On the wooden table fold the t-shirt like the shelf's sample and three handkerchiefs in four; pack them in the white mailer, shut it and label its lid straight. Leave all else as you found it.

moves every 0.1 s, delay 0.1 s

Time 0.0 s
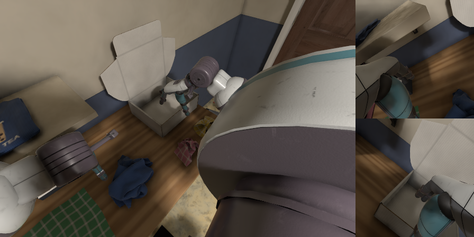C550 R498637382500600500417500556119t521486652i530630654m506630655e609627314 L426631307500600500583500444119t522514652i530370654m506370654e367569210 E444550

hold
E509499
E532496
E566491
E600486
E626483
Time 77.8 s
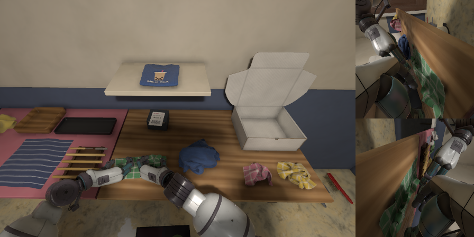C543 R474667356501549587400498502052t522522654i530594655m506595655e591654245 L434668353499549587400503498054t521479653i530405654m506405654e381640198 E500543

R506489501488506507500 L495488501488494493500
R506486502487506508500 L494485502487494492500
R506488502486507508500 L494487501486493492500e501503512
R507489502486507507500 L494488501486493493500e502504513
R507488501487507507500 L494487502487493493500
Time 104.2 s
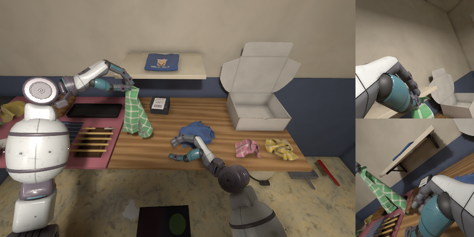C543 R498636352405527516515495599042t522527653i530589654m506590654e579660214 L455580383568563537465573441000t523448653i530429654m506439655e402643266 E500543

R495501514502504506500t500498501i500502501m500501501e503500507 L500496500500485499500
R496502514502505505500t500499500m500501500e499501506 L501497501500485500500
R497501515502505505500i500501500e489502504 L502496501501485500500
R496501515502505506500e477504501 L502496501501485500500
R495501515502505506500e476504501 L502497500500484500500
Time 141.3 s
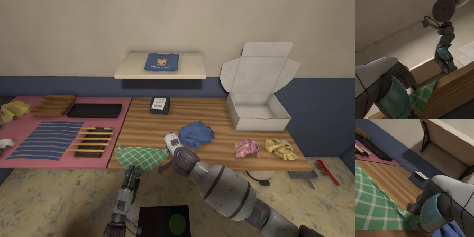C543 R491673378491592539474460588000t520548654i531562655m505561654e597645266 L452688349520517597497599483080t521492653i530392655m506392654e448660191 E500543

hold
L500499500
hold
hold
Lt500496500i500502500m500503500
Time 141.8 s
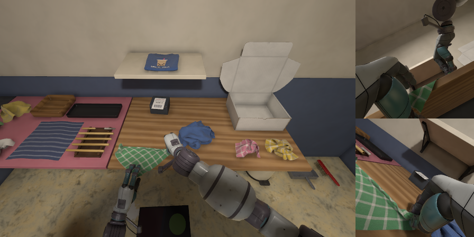C543 R492673378491592539474460588000t520548654i531562655m505561654e597645266 L452688349520517596497598483080t521492653i530392655m506392654e448660191 E500543

L500500500501499501500t500494500i500504500m500505500
hold
Lt500496500i500504500m500505500
L500499499t500496500i500504500m500505500
Li500504500m500505500
L499498498t500497500i500504500m500505500
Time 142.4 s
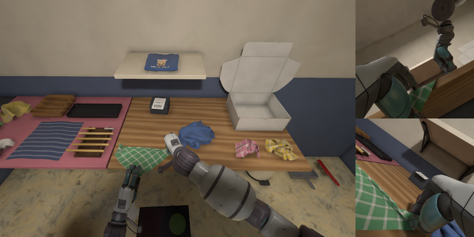C543 R492673378491592539474460588000t520548654i531562655m505561654e597645266 L453688349519517597496599484066t521485653i530398655m506399654e449660191 E500543

L499498498t500497500i500505500m500505500
L500498498t500496500i500505500m500505500
L500498499i500505500m500505500
L500497498t500496500i500506500m500505500
L500497498t500496500i500506500m500505500
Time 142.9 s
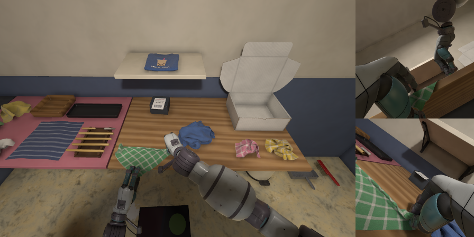C543 R492673378491592539474460588000t520548654i531562655m505561654e597645266 L452686348519517597496599484054t521480653i530405655m506407654e449660190 E500543

L500497498t500496500i500506500m500505500
L499497498t500496500i500506500m500505500
L499497498t500496500i500506500m500505500
L500497498t500495500i500506500m500505500
L500497498t500495500i500506500m500505500
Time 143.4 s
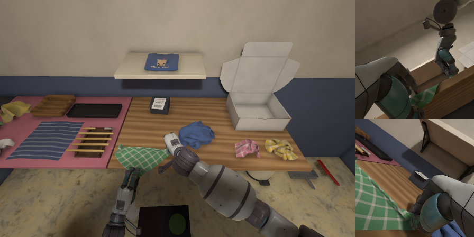C543 R492673378491592539474460588000t520548654i531562655m505561654e597645266 L452685347519517597496599484042t522475653i530413655m506414654e449659189 E500543

L500498498t500495500i500506500m500505500
L500497498t500495500i500507500m500505500
L500497498t500495500i500507500m500505500
L499497498t500495500i500507500m500505500
L499498498t500495500i500507500m500505500
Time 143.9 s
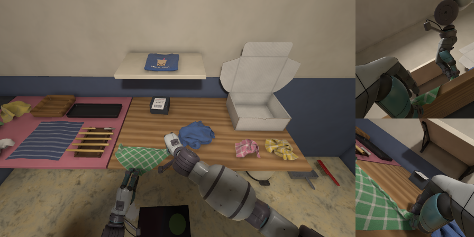C543 R492673378491592539474460588000t520548654i531562655m505561654e597645266 L452683346519517597496599484024t522468654i530424655m506422654e449659187 E500543

L500498498t500494500i500507500m500505500
Lt500494500i500507500m500505500
L500499500t499494500i500507499m500505500
Lt499494500i500507499m500505500
Lt500494500i500507499m500505500
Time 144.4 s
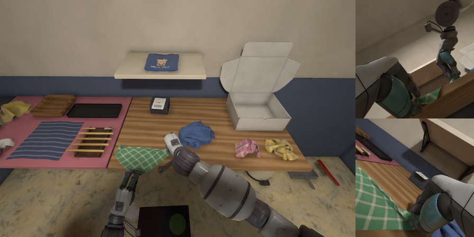C543 R492673378491592539474460588000t520548654i531562655m505561654e597645266 L452683345519517597496599484007t521459654i530434655m506430655e449659186 E500543

Lt500494500m500505500
Lt500494500m500505500
Lt500493499m500505500
Lt500492499m500505500
Lt501494499i500504499m500501500
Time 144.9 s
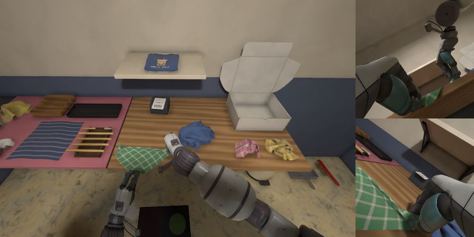C543 R492673378491592539474460588000t520548654i531562655m505561654e597645266 L452683345519517597496599484000t521455654i530437655m506436655e449659186 E500543

Lt501488497i500508498m500502499
Lt502483495i499511496m500504498
Lt502481493i499512495
Lt502482494m501504498
hold
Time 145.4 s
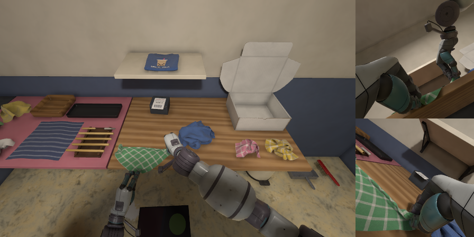C543 R492673378491592539474460588000t520548654i531562655m505561654e597645266 L452683345519517597496599484000t521451654i531436655m506440654e449659186 E500543

hold
hold
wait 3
R500495499499500500500 L498492500496501501500
R500489498498500500500 L496484500493503502500e493496486
R499481496496500500500 L492473500489504503500e486494482
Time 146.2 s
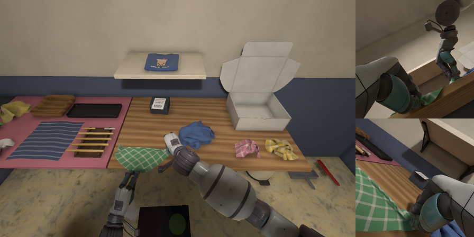C543 R492670378491592538474461588000t520548654i531562655m505561654e597645266 L451679345520522595495598479000t521451654i531436655m506440654e447658184 E500543

R498478495495500500500 L490467500485505503500e465491479
R498473496494499500500 L489461502484505503500
R497475495494499500500 L488463503484505503500e423485490
R496477496496500500500 L490468506486504502500e425484500
R497481497497500500500 L491473507489502501500
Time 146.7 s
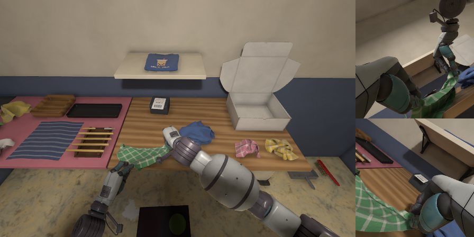C543 R490659375490595530473469591000t520548654i531562655m505561654e598641273 L446663346526548584487588454000t521451654i531436655m506440654e418651177 E500543

R497481498498500501500 L493475508490500500500
R498483498498500501500 L493478507490500500500
R497484497498500501500 L493479508491500500500
R497484498498499501500e500494509 L492480508491500500500e423459534
R497484498498499501500e500494510 L493479509491500500500e425453539
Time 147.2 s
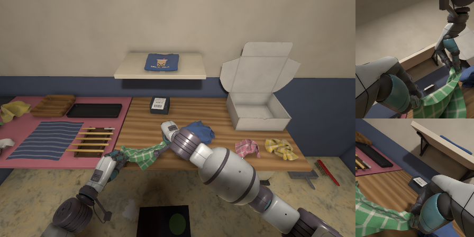C543 R489650373488596526473472592000t520548654i531562655m505561654e597640277 L442653349526562574487578439000t521451654i531436655m506440654e378635189 E500543

R497482498498500501500e498494510 L492478510490501500500e430448544
R497483497497500501500 L492479510489501500500e438445546
R497482497 L492478510490500501500e447443545
R497485498498500501500 L493482508491500501500e461452537
R498486499 L495485506493500500500e474463527
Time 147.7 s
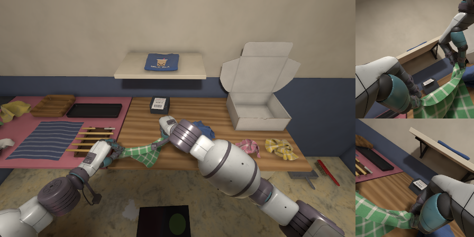C543 R487641372487596523474474593000t520548654i531562655m505561654e595637281 L437643354526574562486566426000t521451654i531436655m506440654e348609211 E500543

R499492498 L497491504494501500500e479467524
R498489498499499500500 L497487505495501500500e479464525
R498491499 L498488505494501500500e479457530
R499491500499500501500 L497489506494500500500e479450534
R499490500499500501500 L497489506495500500500e482450532
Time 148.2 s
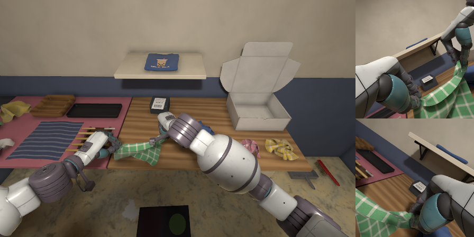C543 R486636371486597521473476593000t520548654i531562655m505561654e594636284 L436638356526580554485559421000t521451654i531436655m506440654e340594222 E500543

R500494499 L499493504496501500500e488459526
R500494499499500500500 L500493502497501500500e492466521
R499494499 L497494502497501500500e493468516
R499495499 L495496501497500500500e495472513
R499494500499500501500 L497495502498500500500e496478510
